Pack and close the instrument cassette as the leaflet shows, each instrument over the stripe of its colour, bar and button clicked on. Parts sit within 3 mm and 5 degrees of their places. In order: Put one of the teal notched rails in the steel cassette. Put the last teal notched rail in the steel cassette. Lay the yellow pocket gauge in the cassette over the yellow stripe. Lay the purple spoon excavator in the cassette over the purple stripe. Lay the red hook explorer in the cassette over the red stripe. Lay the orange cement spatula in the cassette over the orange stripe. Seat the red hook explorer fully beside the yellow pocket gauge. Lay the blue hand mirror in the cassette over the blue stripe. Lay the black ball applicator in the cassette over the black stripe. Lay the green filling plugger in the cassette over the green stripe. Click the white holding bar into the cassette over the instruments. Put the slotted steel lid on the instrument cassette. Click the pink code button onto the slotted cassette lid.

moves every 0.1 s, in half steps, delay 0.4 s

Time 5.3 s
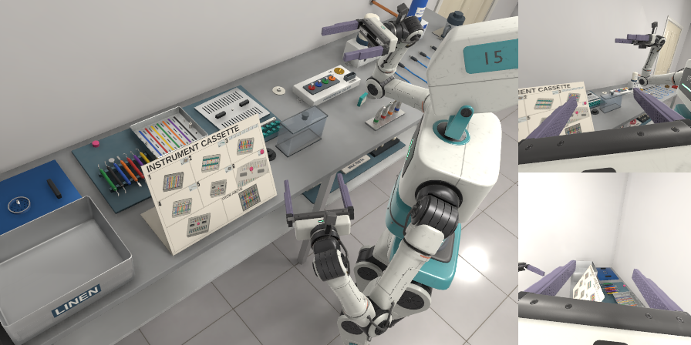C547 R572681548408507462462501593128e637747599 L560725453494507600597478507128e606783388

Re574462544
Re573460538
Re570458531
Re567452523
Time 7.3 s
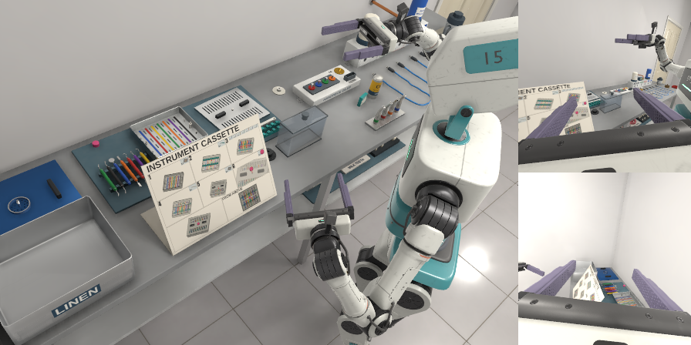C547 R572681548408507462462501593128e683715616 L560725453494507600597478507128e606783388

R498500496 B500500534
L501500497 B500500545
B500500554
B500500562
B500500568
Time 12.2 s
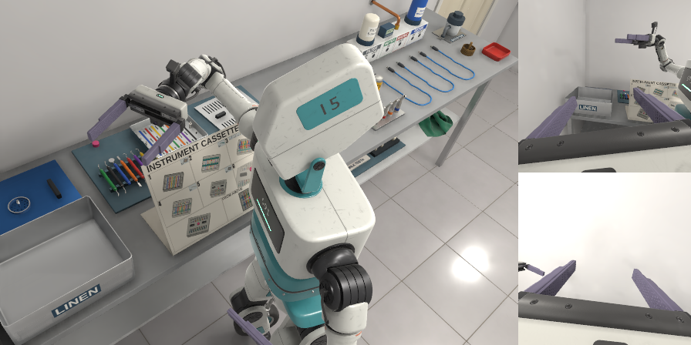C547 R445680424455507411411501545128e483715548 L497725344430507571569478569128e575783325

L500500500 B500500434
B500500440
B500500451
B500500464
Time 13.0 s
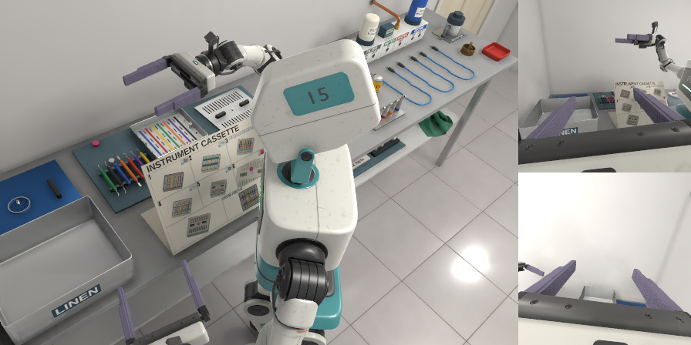C547 R448680467426507433433501574128e531715569 L469725374460507592589478540128e533783329

hold
hold
hold
E489503
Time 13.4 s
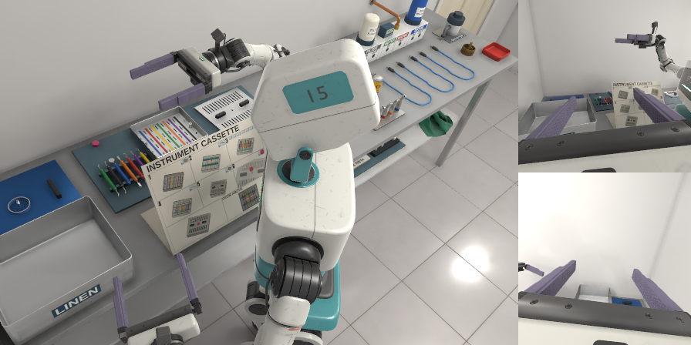C547 R450680473422507437437500578128e535715570 L466725379465507593591478535128e529783330

E463508
E429516
E399522
E380527
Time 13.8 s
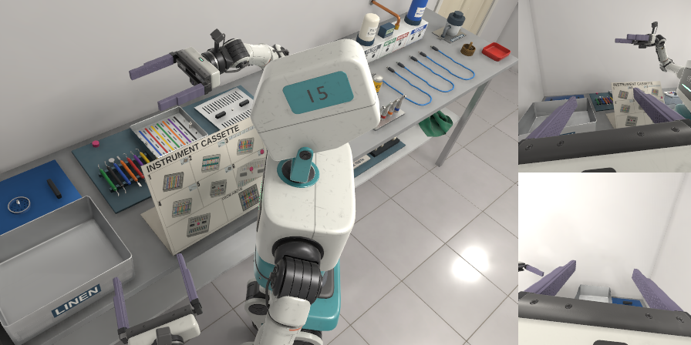C547 R450680473422507437437501578128e535715570 L466725379465507593591478536128e529783330

E377527
E391524
E420518
hold
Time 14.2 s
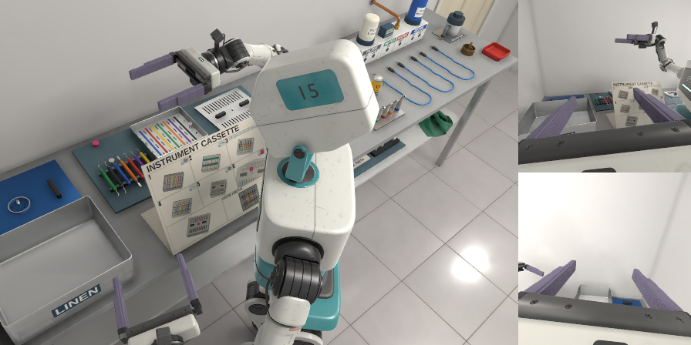C547 R450680473422507437437501578128e535715570 L466725379465507593591478536128e529783330

hold
hold
hold
hold
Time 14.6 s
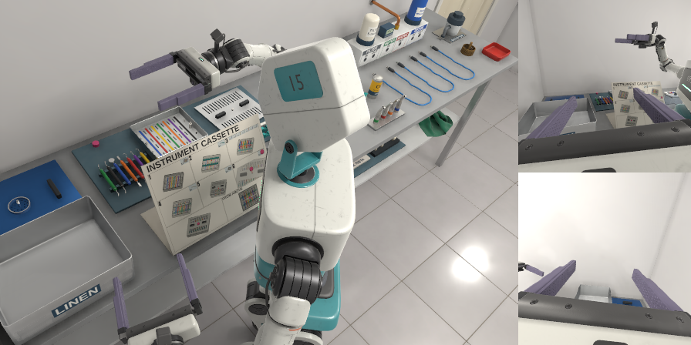C547 R450680473422507437437501578128e535715570 L466725379465507593591478536128e529783330

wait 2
R513510520502500497460
R528520542505500494460
R541530564506500492460
R549538578509500489460
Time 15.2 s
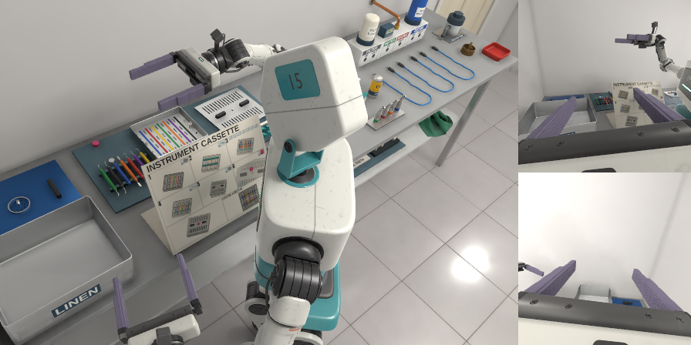C547 R450680473422507437437501578128e535715570 L466725379465507593591478536128e529783330

R554540581511498489460
R554540581511498489460
R554540581510498487460
R554542581510498487468e587518481
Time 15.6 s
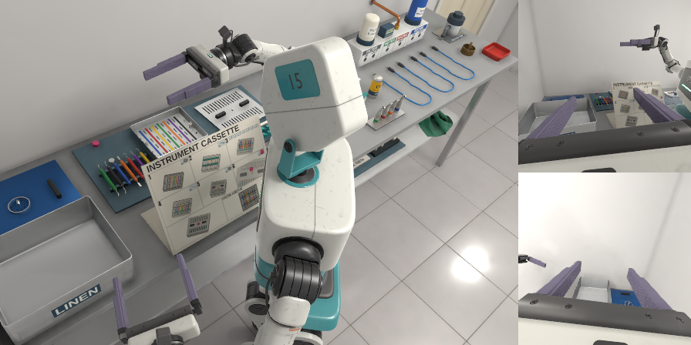C547 R457686484423513438438501578094e548717573 L466725379465507593591478535128e529783330

R554540581509500489500e574522479
R554542581510500487500e564524476
R555544580510498487500
R552546580511498489500
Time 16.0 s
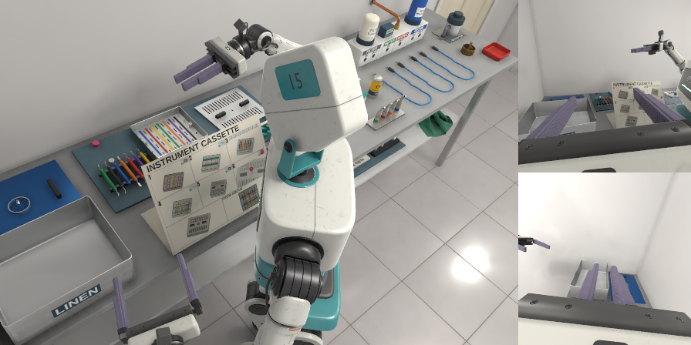C547 R467694500424523439437500578027e573719571 L466725379465507593591478535128e529783330

R552550580513500487500
R552552577511500486500
R552554577510500487500
R550558576510500487500e523512483
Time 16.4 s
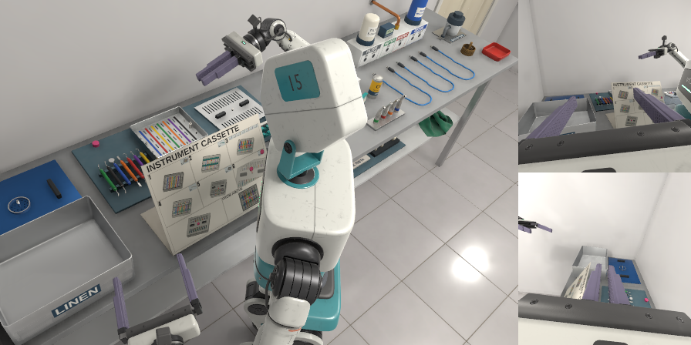C547 R479703518427533440437501578015e589724565 L466725379465507593591478535128e529783330

R551562572511500486500
R549568568513500487500
R547574564511500489500
R547576561510500487500
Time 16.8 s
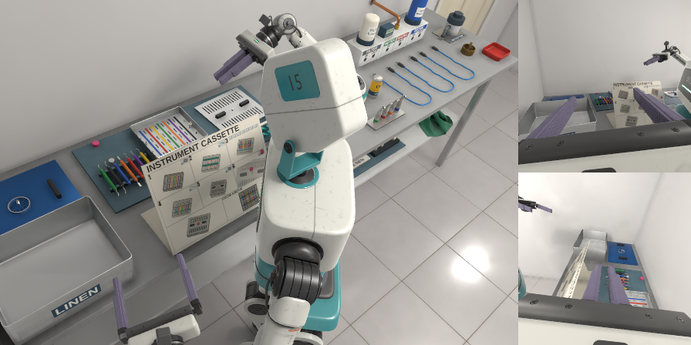C547 R491714535430544443437500578015e598727560 L466725379465507593591478536128e529783330

R547580556511500486500
R546582552511500486500
R546582552510500487500e511508489
R546584555510500487500e511508489
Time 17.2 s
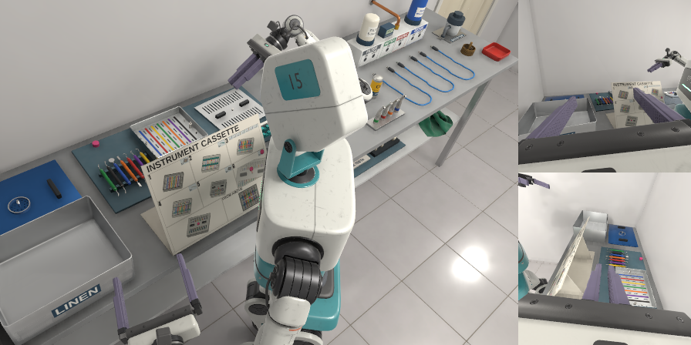C547 R502728551435554447437500577015e604729555 L466725379465507593591478536128e529783330

R544584554511500489500e510502490
R546582552511500489500e504506495
R546582552511500486500
R544582554511500486500
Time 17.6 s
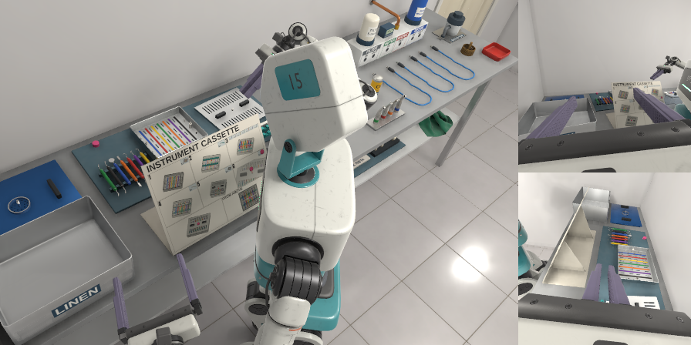C547 R514749564441565451437500577015e607730552 L466725379465507593591478536128e529783330

R539584548511500489500
R534582538510500490500
R522578527506500492500
R511572516e496520499
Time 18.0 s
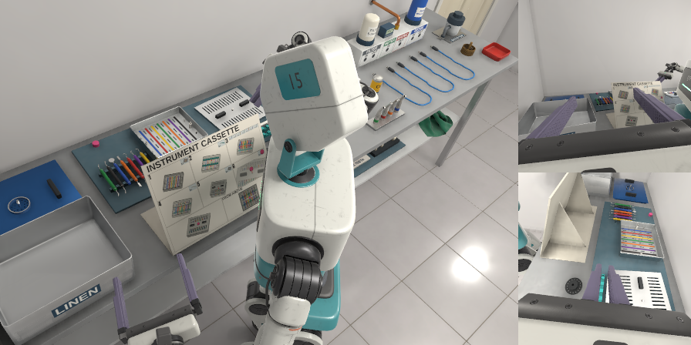C547 R523765575447572456436500577015e609732551 L466725379465507593591478536128e529783330

R504554505
R502534501
R500516500
hold
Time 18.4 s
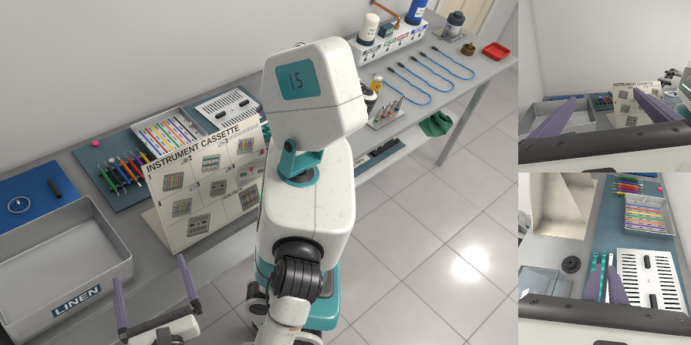C547 R530783583452578460436500577015e608732551 L466725379465507593591478536128e529783330

R500500500
hold
R500502500
R501512498
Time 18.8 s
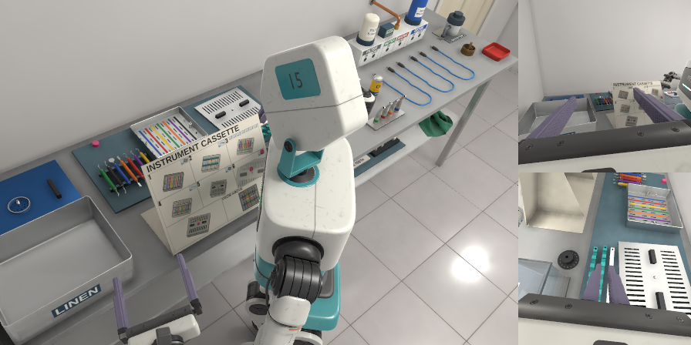C547 R530792584453579460436500577015e608735551 L466725379465507593591478536128e529782330

R502524497501502498500
R501534496
R501538496
R502536497
R501530498
R500522500
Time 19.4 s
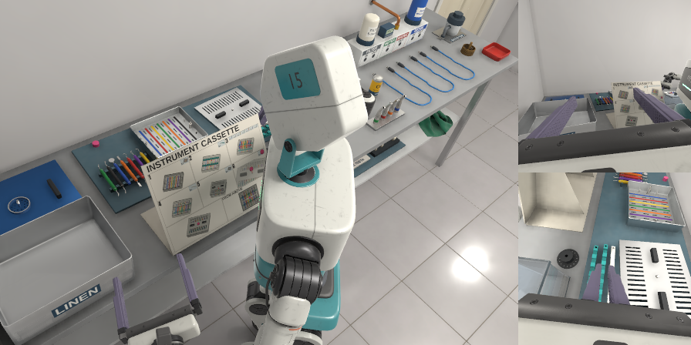C547 R531794584453579460436500577015e608736550 L466725379465507593591478536128e529782330

R500514500
R500506500
hold
R500500500500500500485
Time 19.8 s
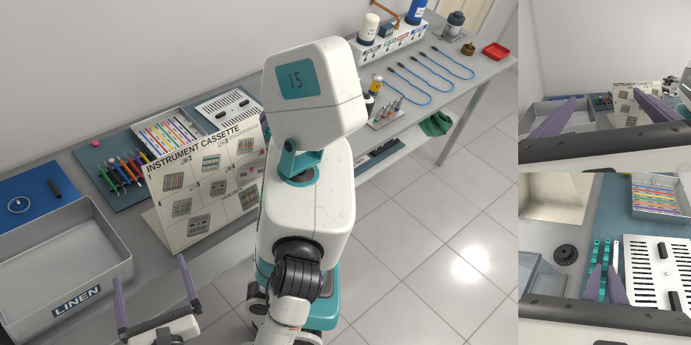C547 R531802583453579461437500577015e608738550 L466725379465507593591478536128e529782330

hold
hold
hold
hold
hold
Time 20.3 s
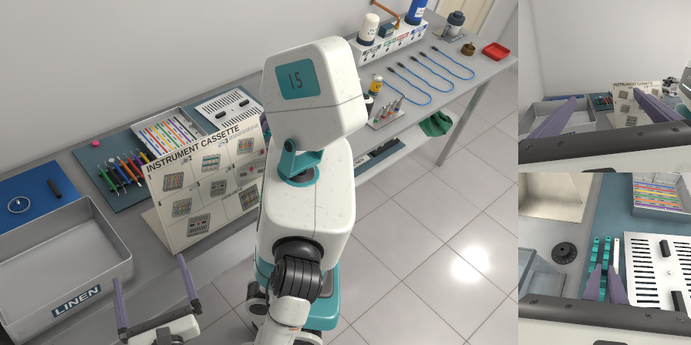C547 R531804583453579461437500577015e608738550 L466725379465507593591478536128e529782330

R500470500e505498496
R496442499e507488498
R474438495e497484508
R445446493
R419470491
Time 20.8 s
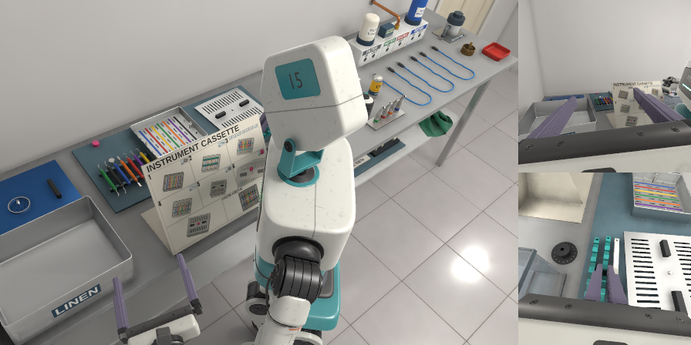C547 R531804583453579461437500577011e608738550 L466725379465507593591478536128e529782330

R400490489
R394500487e447498540
R394500487502500501500e438500541
R393500489e434492540
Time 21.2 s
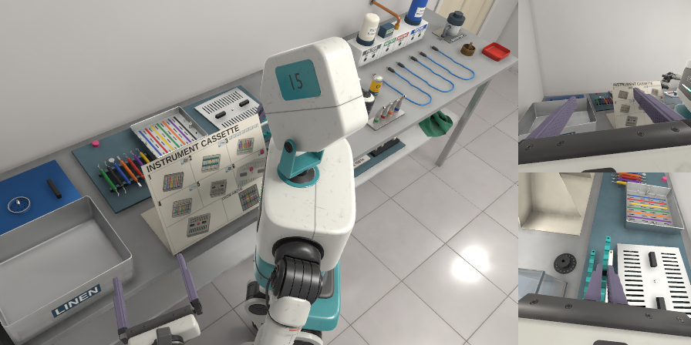C547 R525792582453579461437500577011e606735552 L466725379465507593591478536128e529783330

R393500489e427486540
R394500487
R394498487
R396498488
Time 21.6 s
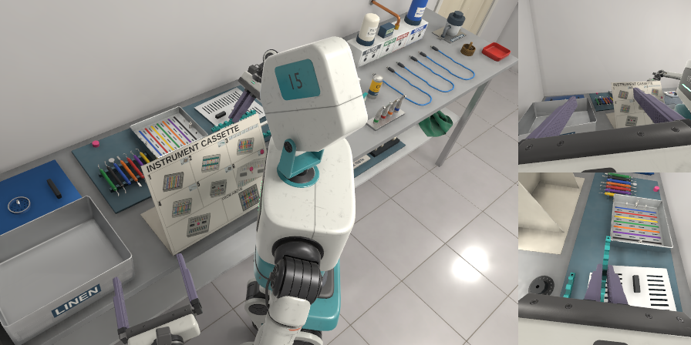C547 R502791579453579461436501577011e594734561 L466725379465507593591478536128e529783330

R394500490500498500500
R393500489
R394500487
R399502488
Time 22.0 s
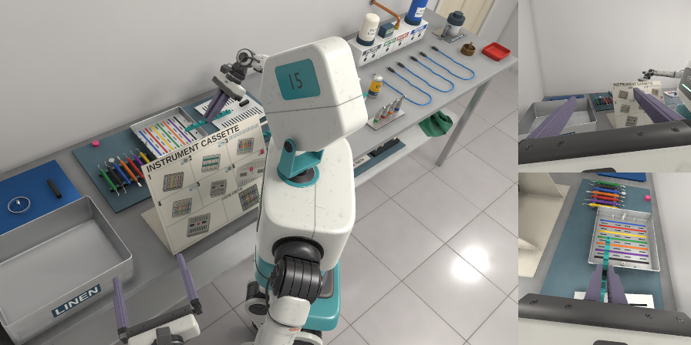C547 R479791576453579461436500577011e577729569 L466725379465507593591478536128e529783330

R407506490
R436512494
R467514497e466494492
R490508500500500503500e491494496
